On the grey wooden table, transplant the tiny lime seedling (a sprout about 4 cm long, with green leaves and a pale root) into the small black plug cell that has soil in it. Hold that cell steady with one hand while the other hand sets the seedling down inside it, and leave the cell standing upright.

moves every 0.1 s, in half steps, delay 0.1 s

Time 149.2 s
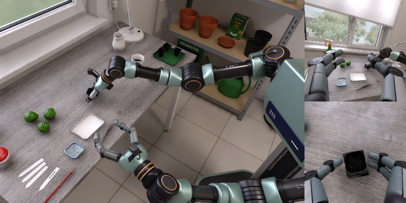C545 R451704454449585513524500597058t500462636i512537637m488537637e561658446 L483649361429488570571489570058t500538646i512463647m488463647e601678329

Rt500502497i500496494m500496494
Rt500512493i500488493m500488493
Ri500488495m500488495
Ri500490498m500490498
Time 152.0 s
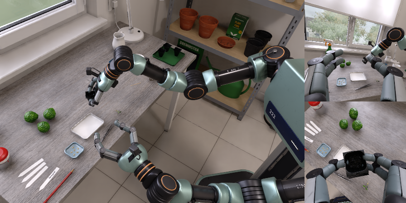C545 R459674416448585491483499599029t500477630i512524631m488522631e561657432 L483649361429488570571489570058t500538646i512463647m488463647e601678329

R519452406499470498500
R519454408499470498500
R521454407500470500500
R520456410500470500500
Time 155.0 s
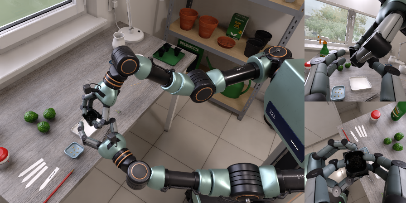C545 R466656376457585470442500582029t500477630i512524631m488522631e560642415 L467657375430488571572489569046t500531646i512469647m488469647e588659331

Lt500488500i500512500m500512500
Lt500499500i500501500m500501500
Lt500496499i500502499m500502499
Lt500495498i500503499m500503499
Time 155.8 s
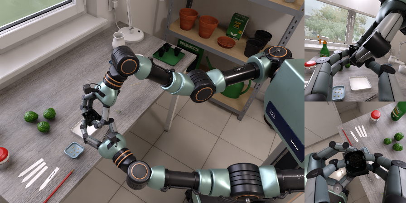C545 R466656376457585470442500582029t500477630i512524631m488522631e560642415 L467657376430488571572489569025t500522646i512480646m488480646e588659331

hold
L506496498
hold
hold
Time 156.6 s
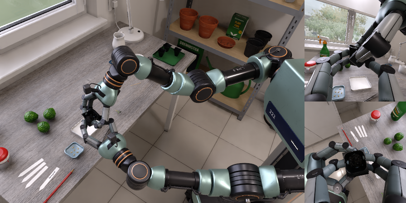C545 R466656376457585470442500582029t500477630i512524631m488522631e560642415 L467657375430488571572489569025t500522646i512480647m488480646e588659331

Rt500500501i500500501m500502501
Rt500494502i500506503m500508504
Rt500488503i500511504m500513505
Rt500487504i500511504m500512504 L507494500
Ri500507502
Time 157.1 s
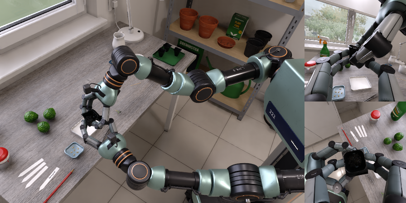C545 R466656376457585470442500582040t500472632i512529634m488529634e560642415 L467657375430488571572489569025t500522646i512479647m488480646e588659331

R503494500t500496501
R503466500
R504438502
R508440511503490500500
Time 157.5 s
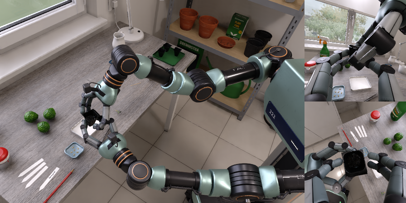C545 R466651376457585469442500582056t500463635i512535636m488536636e559637415 L468657375430488571572489569025t500522646i512479647m488480646e589660331

R512464523508476501500
R512484533511468502500 L503498500
R512496536511466502500t500502498i500497495m500497495
R514502535510464500500t500511495i500490495m500489495
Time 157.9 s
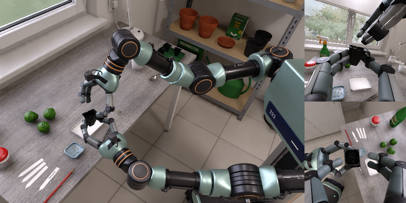C545 R468645381460586468431495572056t500463635i512535636m488536636e558634418 L468657375430488571572489569025t500522646i512479647m488480646e588660331

R515502534510464500500t500502499i500500501m500499500
R515500534511464502500t500499499i500500498m500499498
R515500536513464500500t500505498i500499498m500499498
R514502535513464500500t500502498
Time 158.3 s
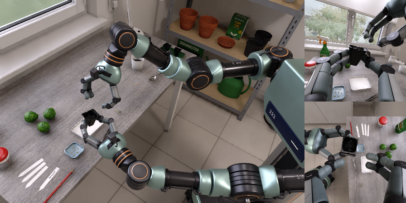C545 R470646388469588465415490551047t500467632i512532634m488531633e556634423 L467657375430488571572489569025t500522646i512479647m488480646e588659331

R514502535511466502500t500502498i500497499m500496499
R515502534511464502500t500502499m500499500
R515502534511464502500t500504499
R515504534513464500500t500503500i500497500m500498500
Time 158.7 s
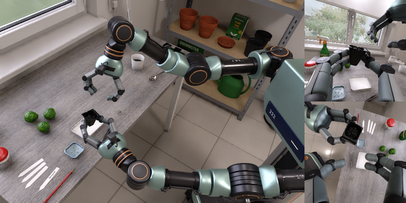C545 R473646396477591466404486526041t500471629i512529631m488528630e555631427 L467657375430488571572489569025t500522646i512479647m488480646e588659331

R514508532513464500500t500501500i500499500m500499500
R514522535511464502500m500499500
R516540535511464502500t500499500i500499500
R516552535511466502500m500499500
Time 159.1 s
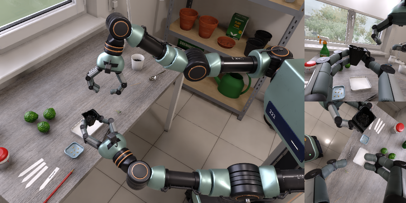C545 R475649403485594469401484498037t500473629i512527631m488527630e555630430 L467657375430488571572489569025t500522646i512479647m488480646e588659331

R514556535513466500500t500501500i500498500m500498500
R514558532514464502500t500501500m500499500
R516558531511464502500m500499500
R515560534511464502500t500501500
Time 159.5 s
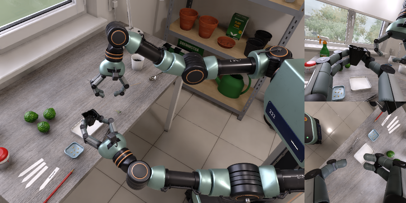C545 R478662411492596475406484471035t500473629i512525631m488526630e555638433 L467657375430488571572489569025t500522646i512479647m488480646e588659331

R514558535511464502500
R515558534513464500500
R517558532513464500500
R517558532512464503500
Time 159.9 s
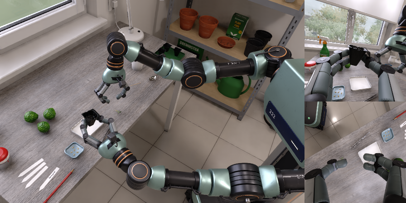C545 R480675418497598481417487445034t500474629i512525631m488525630e557645436 L467657375430488571572489569025t500522646i512479647m488480646e588659331

R515560534512464503500
R515558534513466500500
R514556532513466500500
R514558532511464502500
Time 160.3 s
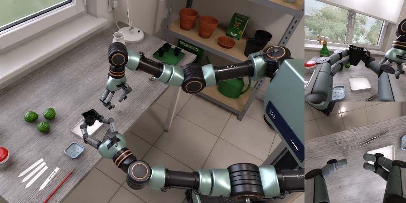C545 R483688426500599489435492425034t500474629i512525631m488525630e559653438 L467657375430488571572489569025t500522646i512479647m488480646e588659331

R516556531511464502500
R514550529511468502500
R512542523508474501500
R508524514506486501500
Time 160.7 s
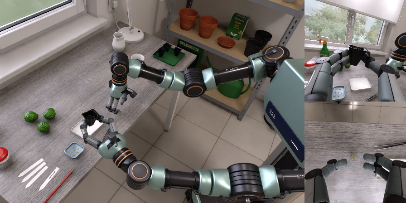C545 R486700433500600498456498410034t500474629i512525631m488525630e563661440 L467657375430488571572489569025t500522646i512479647m488480646e588659331

hold
hold
hold
hold
R502508499
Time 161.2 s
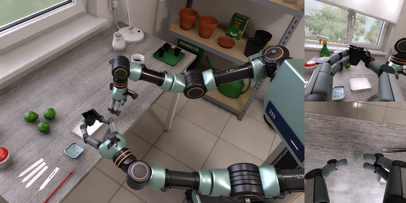C545 R486704435500600500462500408034t500474629i512525631m488525630e564663441 L467657375430488571572489569025t500522646i512479647m488480646e588659331

R502520499
R502522499
R502518499
R503512498
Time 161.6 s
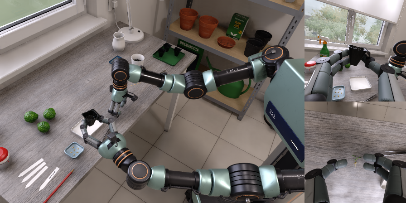C545 R486708435500600500462500408034t500474629i512525631m488525630e564664441 L467657375430488571572489569025t500522646i512479647m488480646e588659331

R503510498
hold
hold
hold
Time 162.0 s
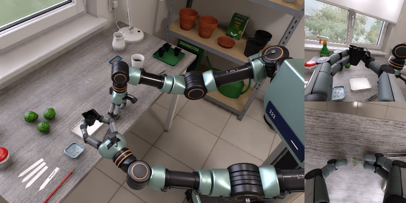C545 R486710434500600500462500408034t500474629i512525631m488525630e564664440 L467657375430488571572489569025t500522646i512479647m488480646e588659331

R502498499
hold
R502500499
hold
R504500499t500504500i500495500m500495500
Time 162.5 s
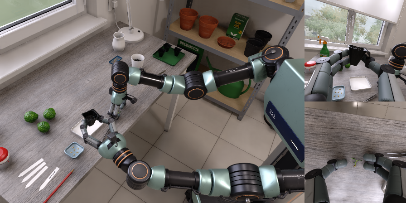C545 R486710434500600500462500408034t500474629i512525631m488525630e564664440 L467657375430488571572489569025t500522646i512479647m488480646e588659331

hold
Rt500504500i500495500m500495500
Rt500503500i500495500m500495500
Ri500495500m500495500
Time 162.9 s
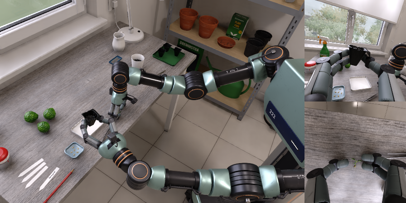C545 R486710434500600500462500408026t500478629i512520630m488521630e564664440 L467657375430488571572489569025t500522646i512479647m488480646e588659331

Rt500502500i500495500m500495500
Rt500503500i500495500m500495500
Rt500504500i500495500m500496500
R502500499t500504500i500495500m500496500
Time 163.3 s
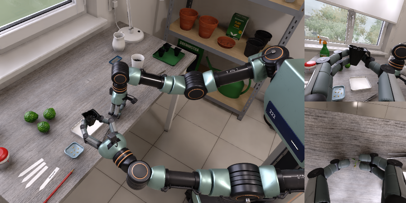C545 R486711434500600500462500408018t500480629i512515630m488515630e564664440 L467657375430488571572489569025t500522646i512479647m488480646e588659331

Rt500504500i500495500m500496500
Rt500504500i500496500m500496500
Rt500504501i500496501m500496501
Rt500504501i500496501m500496501
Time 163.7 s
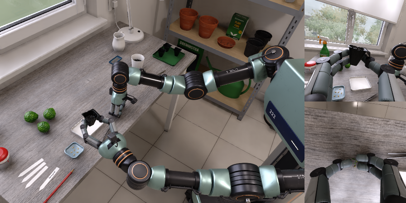C545 R486711434500600500462500408007t500485629i512509630m488510630e564664440 L468656375430488571572489569025t500522646i512479647m488480646e588659331

Rt500504500i500496500m500496500
Rt500504500i500497500m500496500
Rt500500499i500499500m500499500
R504500499t500502499i500499499m500498499
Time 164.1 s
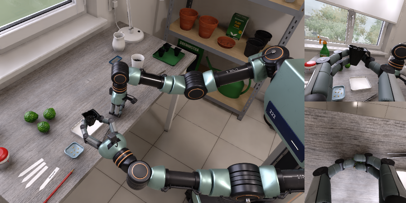C545 R486710434500600500462500408000t500489630i512505631m488507631e564664440 L468656375430488571572489569025t500522646i512479647m488480646e588659331

Rt500502498m500498498
Rt500503499i500498499m500497499
R503498500
hold
Rm500497499
hold
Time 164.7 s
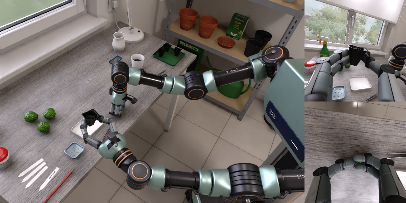C545 R486710434500600500462500408000t500490629i512504630m488507630e564664440 L467657375430488571572489569025t500522646i512479647m488480646e588659331

Rt500503498
hold
R503492500
R504482499 L506498501504502499500
R503466498t500502500 L506498501506502498500
R500450497 L506496498506500498500
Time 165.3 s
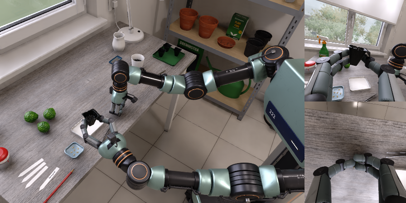C545 R486707434500600500462500408000t500491628i512504630m488506630e564664440 L468657376431487571572487568025t500522646i512479647m488480646e588659331

R500438493498506501500t500500501 L506496498
R498430484493514500500 L506496501506500498500
R495430476488522501500t500501500 L506496501507500500500
R491434472486528501500 L506496501507500500500
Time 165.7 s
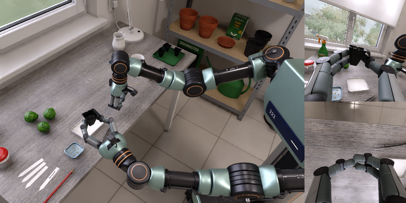C545 R485695432500600497455497411000t500491629i512504630m488506631e562660440 L468656376431485570572484567025t500522646i512479647m488480646e588659331

R490438467484532502500 L506498501506500498500
R491440464484534502500 L506498501506500498500
R491440464484534502500 L507498500
R489438466484534502500
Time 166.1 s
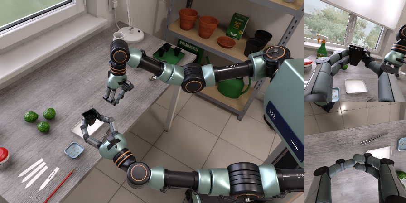C545 R482681424496599484433485427000t500491629i512504630m488506631e559652439 L468657376430483570572480567025t500522646i512479647m488480646e588659332

R491440464483532500500
R491440464483532500500
R491438464484534502500
R491438464484534502500
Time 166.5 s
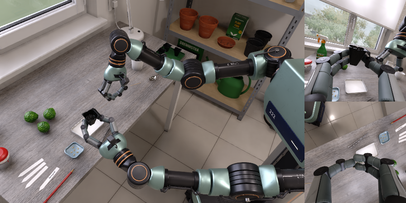C545 R479670418491597475420479445000t500491629i512504630m488506631e557647438 L468657376430483570572480567025t500522646i512479647m488480646e588659332

R490438463484532502500
R491440464484532502500
R491442464484534502500
R491440464482534503500
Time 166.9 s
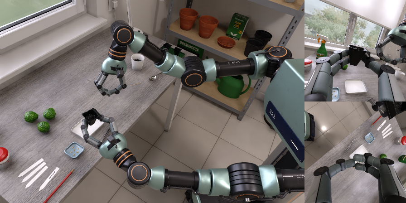C545 R477657410483593467409472469000t500491629i512504630m488506631e556642436 L468657376430483570572480567025t500522646i512479647m488480646e588659332

R492444463484532502500
R491446462484532502500
R488454461484534502500
R490470463484534502500
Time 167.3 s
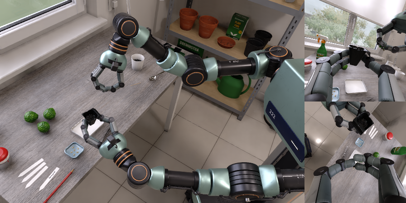C545 R473645401471588462405469500000t500491629i512504630m488506631e556638432 L468657376430483570572480567025t500522646i512479647m488480646e588659332

R492482466484532502500
R493488468482532503500
R492492466484532502500
R491494464484534502500m500497498
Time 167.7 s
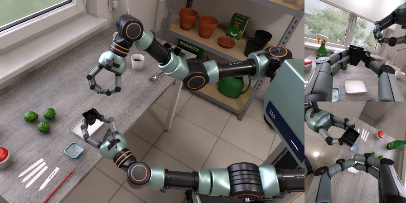C545 R471642394462583459408469523000t500491629i512504630m488506631e556640429 L468657376430483570572480567025t500522646i512479647m488480646e588659332

R491494462484534502500
R491496462484534502500
R491494464485532504500
R491494464485534504500
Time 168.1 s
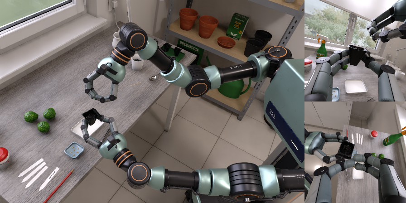C545 R468641386450577461419473551000t500491629i512504630m488506631e559645422 L468657376430483570572480567025t500522646i512479647m488480646e588659332

R491494462484534502500
R491494462484534502500
R491494464484532502500
R493496468487528502500
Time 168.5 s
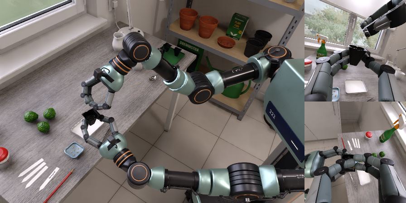C545 R465641379441573465432479570000t500491629i512504630m488506631e560646417 L468657376430483570572480567025t500522646i512479647m488480646e588659332

R496496478491520502500
R500498490496510501500i500500501
hold
hold
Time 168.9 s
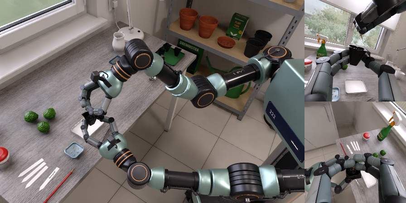C545 R464640375437571469442483579000t500491629i512504631m488506631e562646412 L468657376430483570572480567025t500522646i512479647m488480646e588659332

hold
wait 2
R501498502
hold
hold
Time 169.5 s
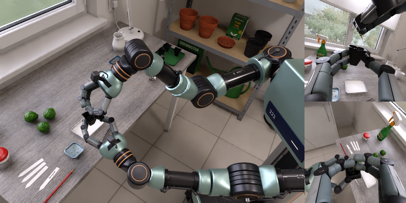C545 R464640375437571469442483579000t500491629i512504631m488506631e562646413 L468657376430483570572480567025t500522646i512479647m488480646e588659332

Ri500499499
hold
R503500500
R503512498
R503526498
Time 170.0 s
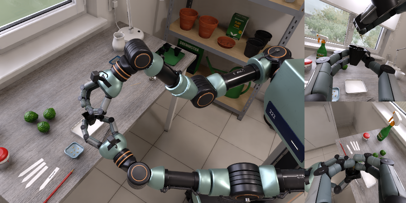C545 R464640375437571469442483579000t500491629i512504631m488506631e562647413 L468657376430483570572480567025t500522646i512479647m488480646e588659332

R503528498
R503522498
R503514498
R504510499
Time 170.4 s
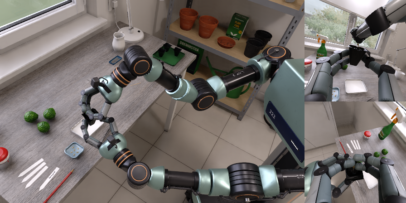C545 R464647375437571469442483579000t500491629i512504630m488506631e563651412 L468657376430483570572480567025t500522646i512479647m488480646e588659332

hold
hold
hold
hold
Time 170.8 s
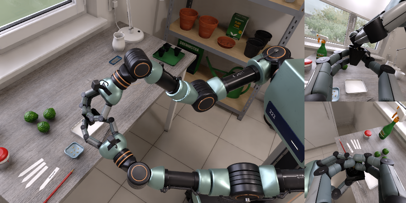C545 R464648375437571469442482579000t500491629i512504630m488506631e564652412 L468657376430483570572480567025t500522646i512479647m488480646e588659332

Rt500500501m500498499
Rt500500501m500499500
Rt500499500i500501500m500501500
Rt500497499i500503500m500503500
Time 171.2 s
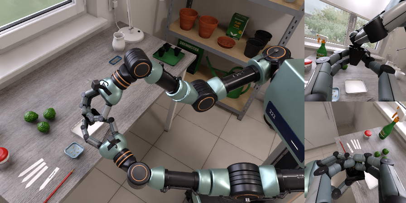C545 R464648375437571469442483579000t500490630i512504631m488506631e564652412 L468657376430483570572480567025t500522646i512479647m488480646e588659332

Rt500496499i500504500m500504499
Rt500494500i500510500m500508500
Rt500491501i500513500m500511500
Rt500494500
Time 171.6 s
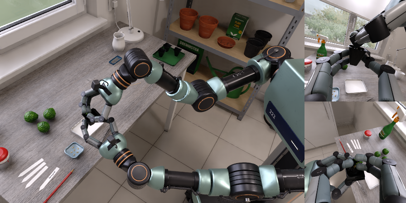C545 R464648375437571469442483579006t500486629i512509630m488510630e564652412 L468657376430483570572480567025t500522646i512479647m488480646e588659332

Rt500496500
hold
hold
hold
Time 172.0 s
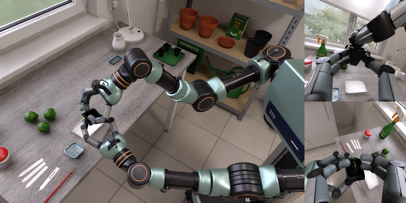C545 R464648375437571469442483579022t500480629i512519631m488519631e564652412 L468657376430483570572480567025t500522646i512479647m488480646e588659332

R502496499t500494500i500505500m500506500
R502488499t500487501i500514501m500514501
R503482500t500485504i500516505m500516505
R506478501500500497500t500489504i500512505
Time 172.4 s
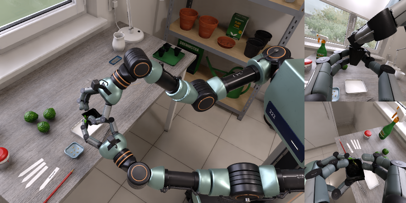C545 R464647375437571469442483579033t500474630i512524631m488524631e564651412 L468657376430483570572480567025t500522646i512479647m488480646e588659332

R507480502500502493500
R507486502499504486500
R505494504497504480500
R505496504498504477500
